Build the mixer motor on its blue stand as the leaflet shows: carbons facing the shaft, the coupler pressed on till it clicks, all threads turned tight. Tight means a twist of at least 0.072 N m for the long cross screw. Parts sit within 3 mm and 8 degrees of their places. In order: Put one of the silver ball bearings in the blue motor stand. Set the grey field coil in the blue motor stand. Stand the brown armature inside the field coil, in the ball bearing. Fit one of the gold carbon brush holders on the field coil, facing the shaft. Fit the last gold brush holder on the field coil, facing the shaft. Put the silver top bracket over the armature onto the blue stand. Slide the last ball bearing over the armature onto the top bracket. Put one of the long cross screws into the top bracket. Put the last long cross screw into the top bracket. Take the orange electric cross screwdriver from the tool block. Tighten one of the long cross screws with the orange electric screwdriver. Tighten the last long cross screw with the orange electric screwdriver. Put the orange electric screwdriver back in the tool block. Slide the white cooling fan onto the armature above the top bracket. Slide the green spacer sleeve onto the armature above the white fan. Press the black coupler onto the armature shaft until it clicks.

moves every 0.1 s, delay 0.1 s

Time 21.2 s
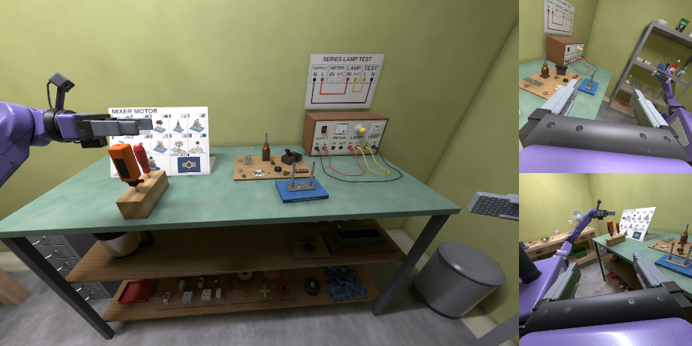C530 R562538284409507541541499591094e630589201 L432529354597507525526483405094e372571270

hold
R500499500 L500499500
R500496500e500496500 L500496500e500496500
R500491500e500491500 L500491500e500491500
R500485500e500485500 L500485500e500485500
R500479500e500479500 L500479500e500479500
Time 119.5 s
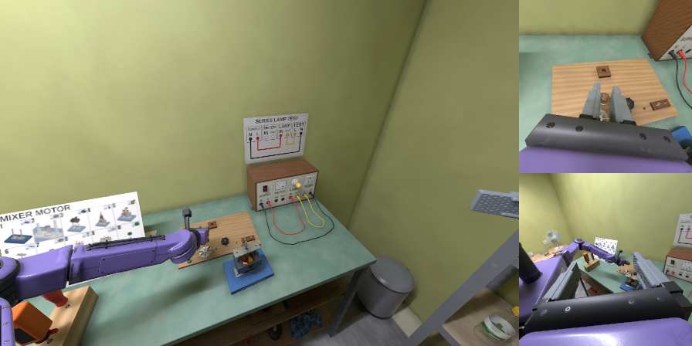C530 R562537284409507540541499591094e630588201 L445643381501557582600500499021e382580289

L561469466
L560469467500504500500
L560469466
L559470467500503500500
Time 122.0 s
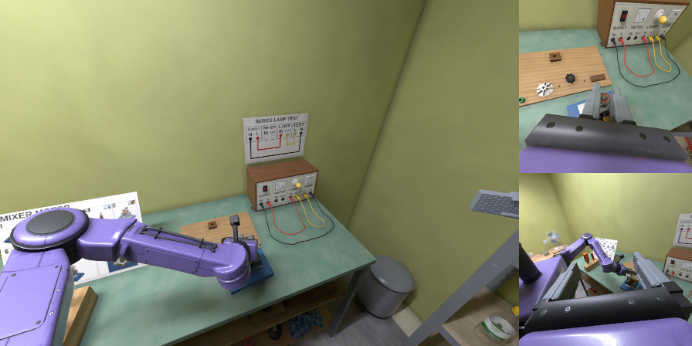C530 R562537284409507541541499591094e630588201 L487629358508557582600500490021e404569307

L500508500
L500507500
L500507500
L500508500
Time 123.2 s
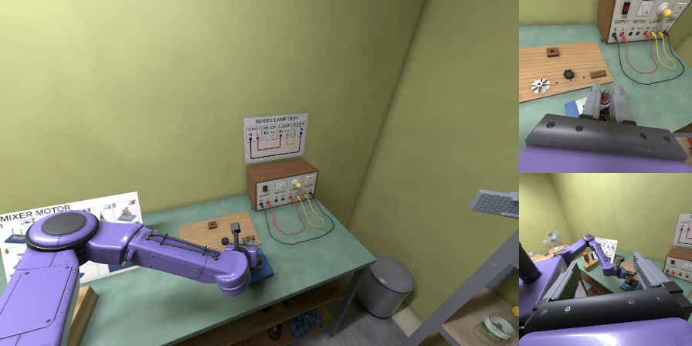C530 R562537284409507541541499591094e630588201 L487636358508556582600500490021e405572309

L500500500
hold
hold
hold
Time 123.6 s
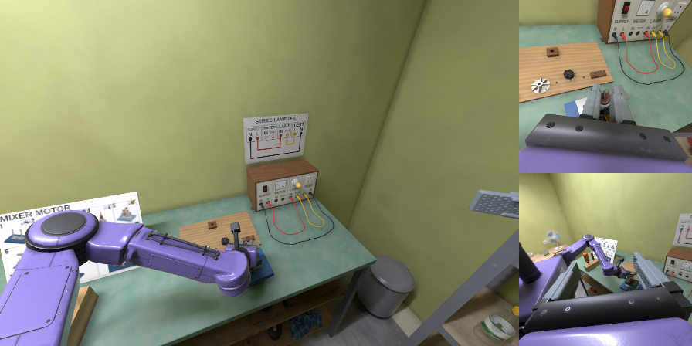C530 R562537284409507541541499591094e630588201 L487635358508557582600500490021e405572309

hold
hold
L500501500500500500514
hold
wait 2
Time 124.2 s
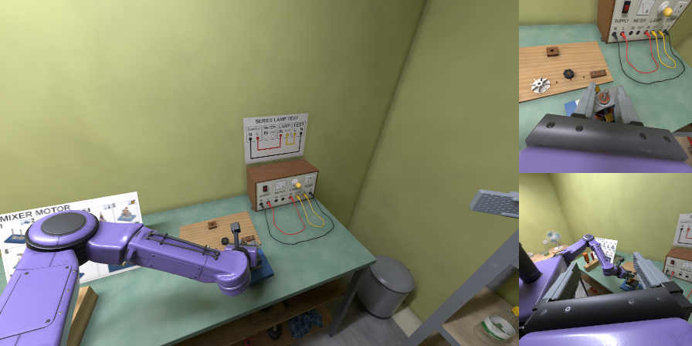C530 R562537284409507541541499591094e630588201 L487636358508557582600500490035e405572309

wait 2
L499490502500501500500
L499482507500502500500
L497481522500507500500
L495488538500513500500
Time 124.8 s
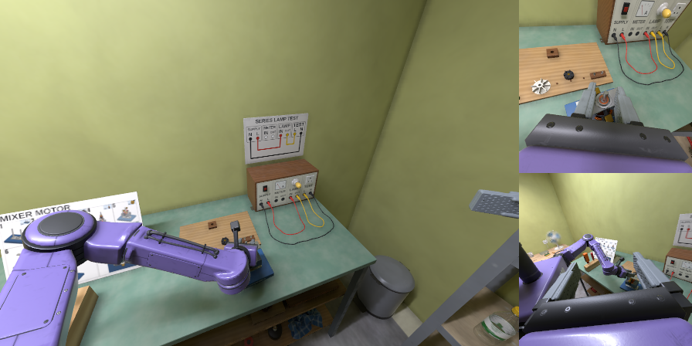C530 R562537284409507541541499591094e630588201 L487633359509557582599500489035e403571307

L492495552500518500500
L490501558500521500510
L490507558500523500500
L492514553500524500500
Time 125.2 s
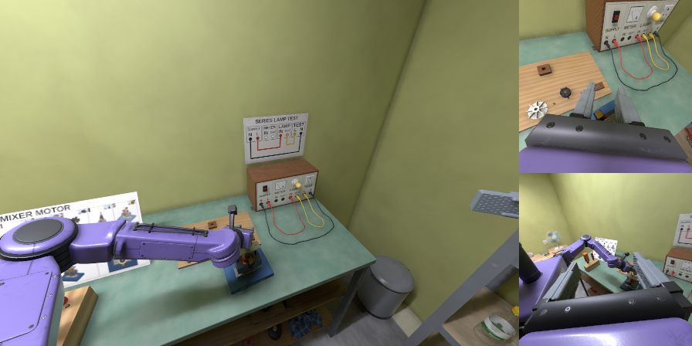C530 R562537284409507541541499591094e630588201 L485631374524557578596501471045e397574303

L494525543500524499500
L496536533500523499500
L497549522500523499500
L499555514500521499500
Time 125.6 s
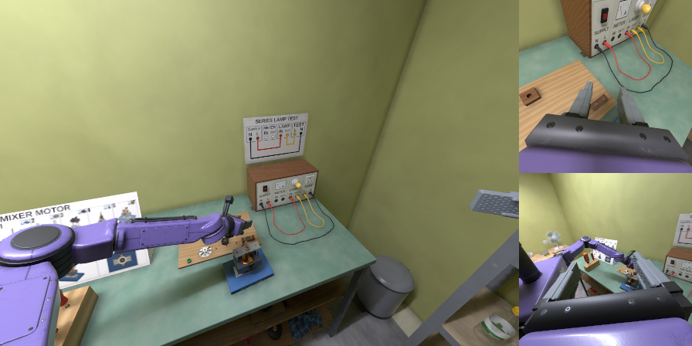C530 R562537284409507541541499591094e630588201 L483639388543558570585500447045e397578304

L499550508501516500500
L500540503501510500500
L500526501500505500500
hold
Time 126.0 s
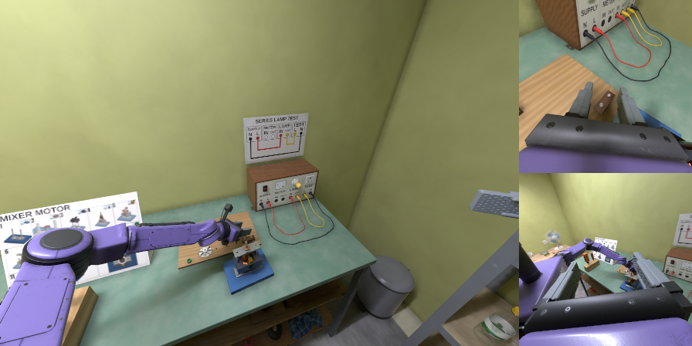C530 R562537284409507541541499591094e630588200 L483654391554557562575500434045e400583306

hold
hold
hold
hold
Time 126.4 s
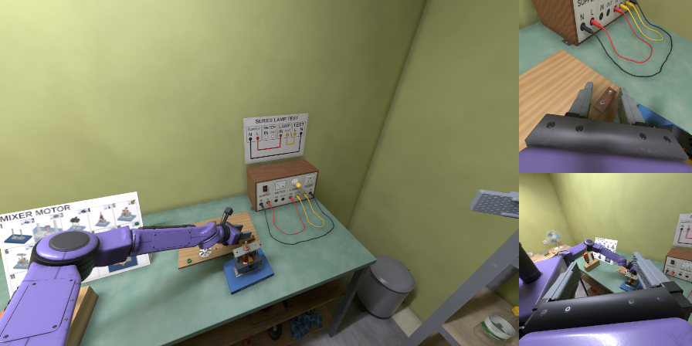C530 R562537284409507541541499591094e630588201 L483657391555558561574500433045e400584307

L499507500500500500478
L499514499
L499518499
L499518500
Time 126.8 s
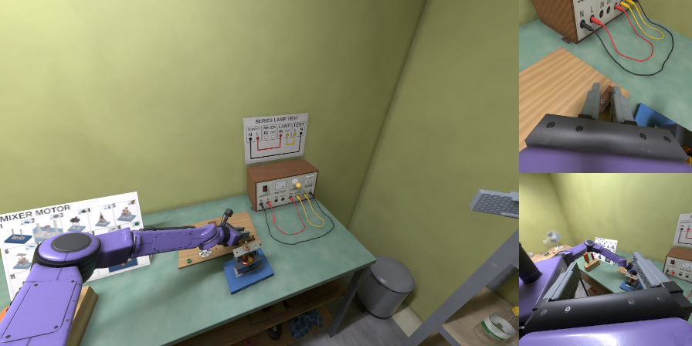C530 R562537284409507541541499591094e630588201 L483660391555558561574500433023e401586307

L500515500
L500512500
L500507500501500500500
hold
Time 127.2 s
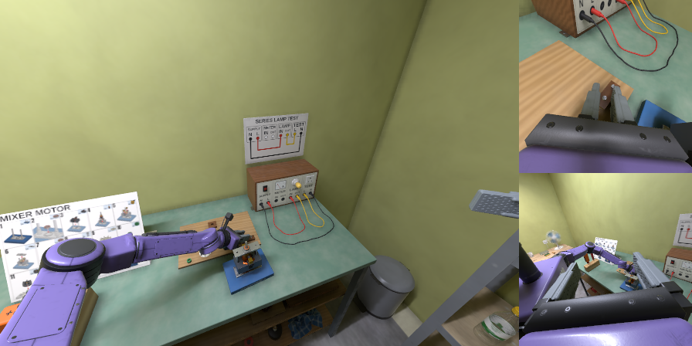C530 R562537284409507541541499591094e630588201 L483664391555557561574500433023e401590307

hold
L500500500500500500477
hold
L500500500
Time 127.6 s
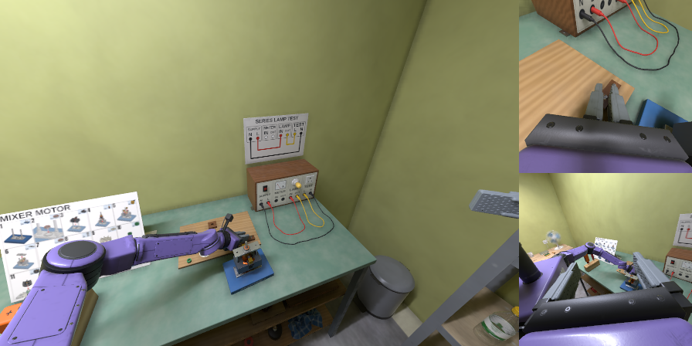C530 R562537284409507541541499591094e630588201 L483664391555557561574500433008e401591306

hold
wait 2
L500489500
L500477500
L500460499500499500500
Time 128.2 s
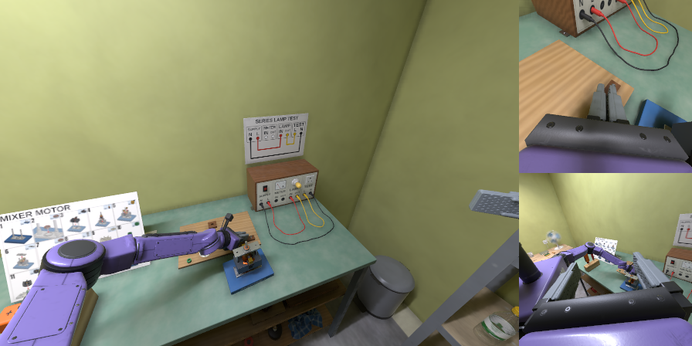C530 R562537284409507541541499591094e630588200 L483662391555557561574500433008e401589306

L501450497500497500500
L503443492500492500500
L505442486500487500500
L507443481500482500500
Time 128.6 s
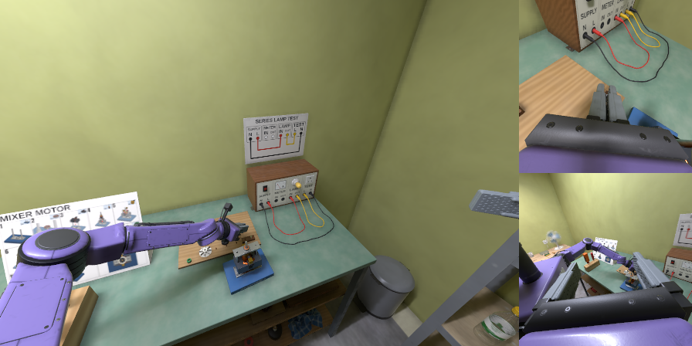C530 R562537284409507540541499591094e630588201 L483645389551557565579500438008e397579304

L509445478500480500500
L511452473500478500500
L513461468500477500500
L517476460500476500500
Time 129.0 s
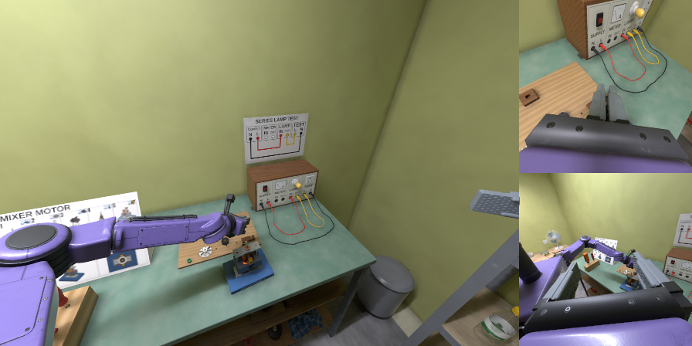C530 R562537284409507540541499591094e630588201 L486630381535557574591500457008e396573303

L519488454500476500500
L520499451500477500500
L519506453500479501500
L515514464500484501500
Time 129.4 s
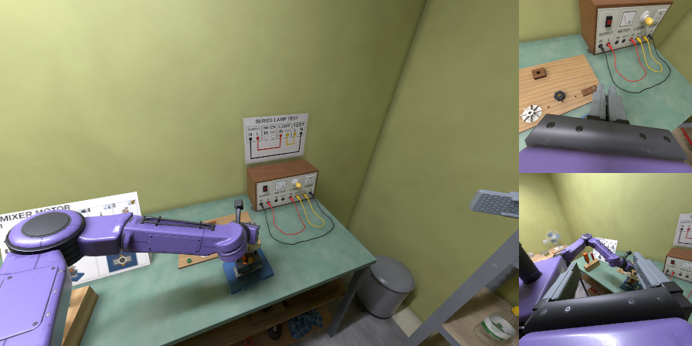C530 R562537284409507541541499591094e630588201 L492627367516557580598500481008e406569308

L510518476500490501500
L505515488500495500500
hold
L500504499
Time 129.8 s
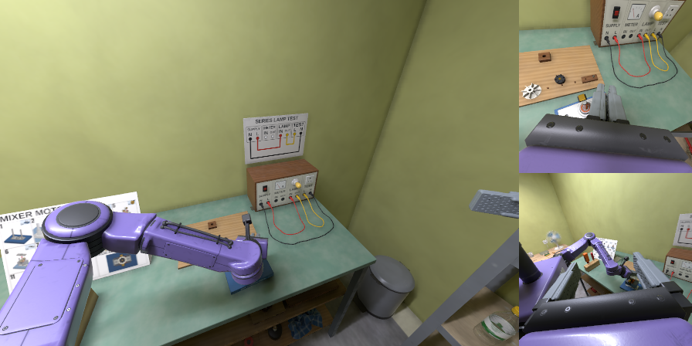C530 R562537284409507541541499591094e630588201 L495632361508557582599501490008e413568312

hold
hold
hold
L500501500
L500503500
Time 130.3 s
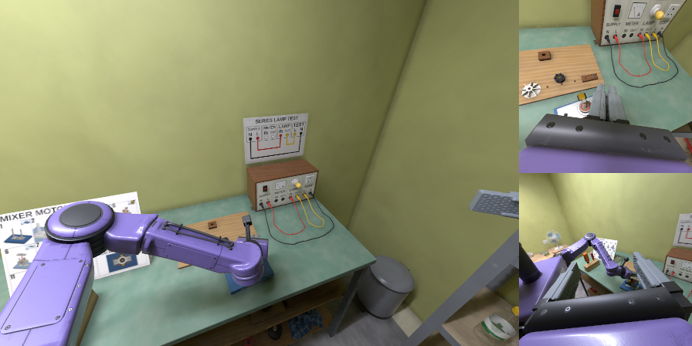C530 R562537284409507541541499591094e630588201 L495632361508557581599500490008e413569312

L500506500
L501507500
L501507500
L501507500
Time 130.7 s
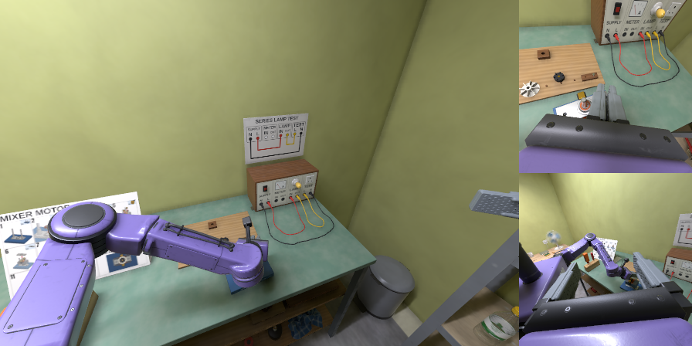C530 R562537284409507541541499591094e630588201 L495634361508558581599500490008e414570312

L500506500
hold
hold
hold
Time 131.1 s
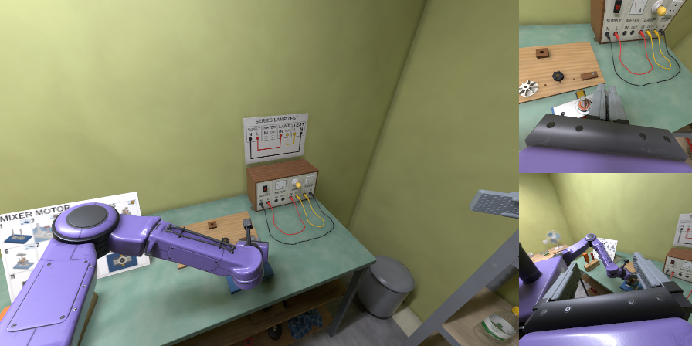C530 R562537284409507541541499591094e630588201 L495636361508557581599500490008e414570312

hold
L500500500500500500510
hold
hold
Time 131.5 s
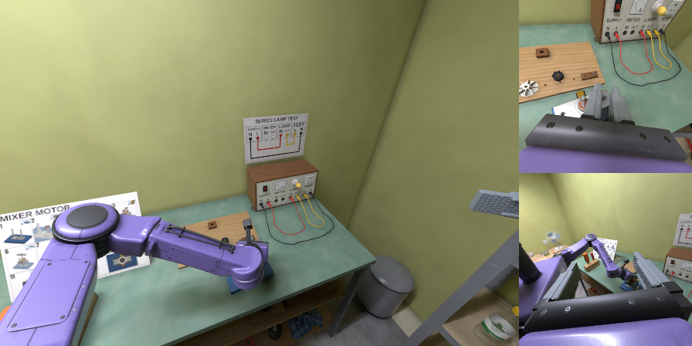C530 R562537284409507541541499591094e630588201 L495636361508557581599501490018e414570312

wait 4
L500489501500499500500
L499481505500497500500
L497480515500492500500
L495487526500486500500
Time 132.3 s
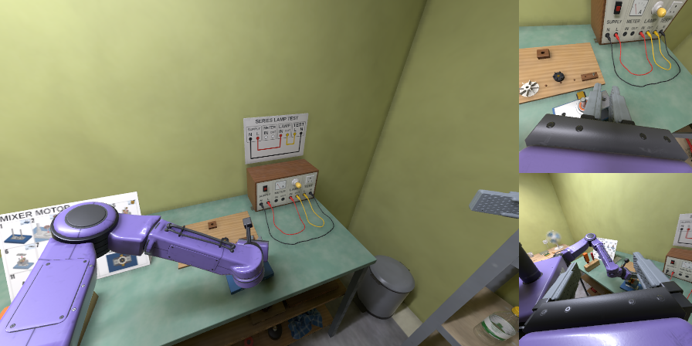C530 R562537284409507541541499591094e630588201 L495633362507557582600500492018e414568312

L493495534500481500500
L493500539500478500517
L492502540500477500500
L492503538501476500520
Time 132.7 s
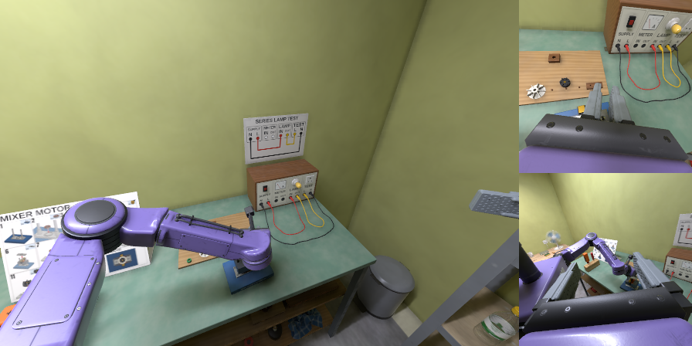C530 R562537284409507541541499591094e630588201 L493631372490558581599501512035e423568315

L492508535501476500500
L492514531501476500500
L493522526500477500500
L494529521500477500500
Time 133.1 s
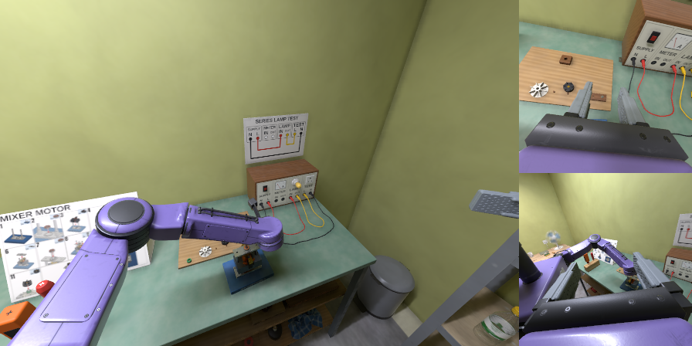C530 R562537284409507541541499591094e630588201 L490634384469557576593500537046e435572317

L494533518500477500500
L494536516501476500500
L494536515501477500500
L495536514501478500500
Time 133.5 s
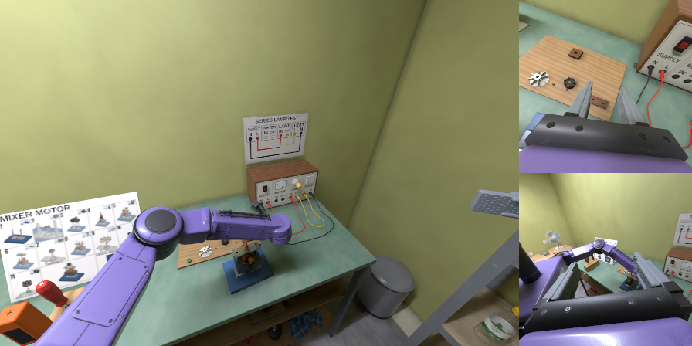C530 R562537284409507541541499591094e630588201 L488644390450557565580501560046e449582318

L496534510500483500500
L498530506500489500500
L499521503
hold
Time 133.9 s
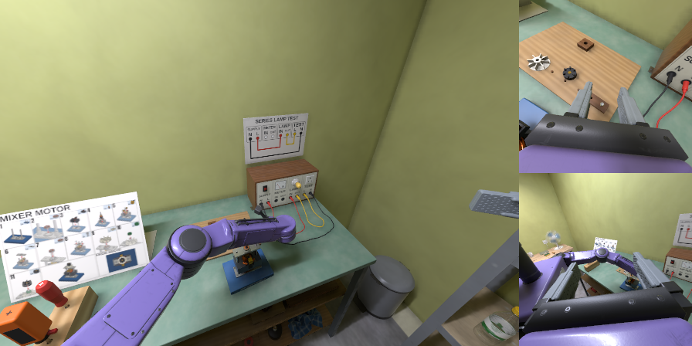C530 R562537284409507541541499591094e630588200 L487655393439557555567501574046e460592314

hold
hold
hold
L500507500500500500477
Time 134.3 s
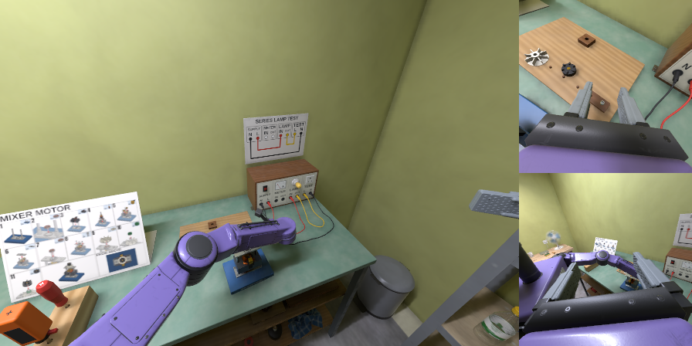C530 R562537284409507541541499591094e630588201 L487656393439557555567501574046e461593314

L500514499
L500519499
L500518499
L500515500
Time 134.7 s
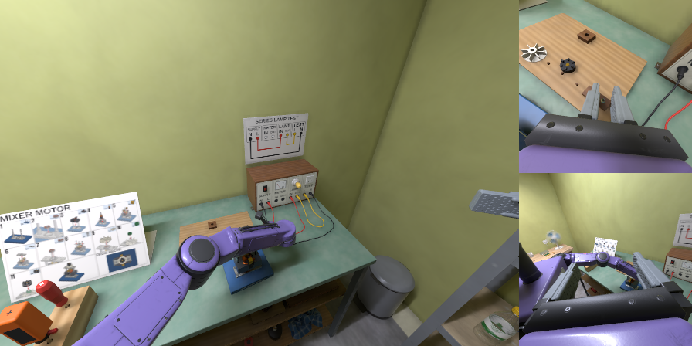C530 R562537284409507541541499591094e630588201 L487661393439557554567501575023e462596313

L500512500
L500508500
L500504500
hold
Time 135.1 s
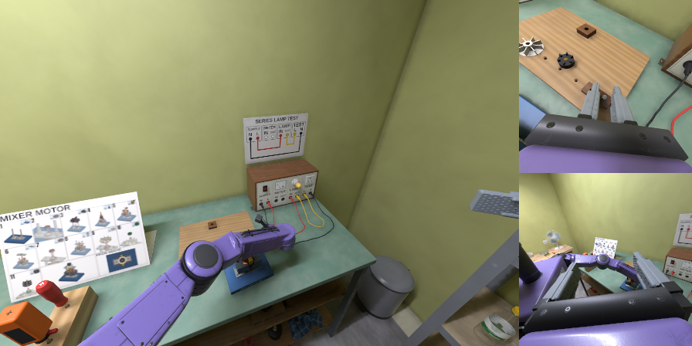C530 R562537284409507541541499591094e630588201 L487664393439557555567501574023e464599312

L500501500500500499477
hold
hold
hold
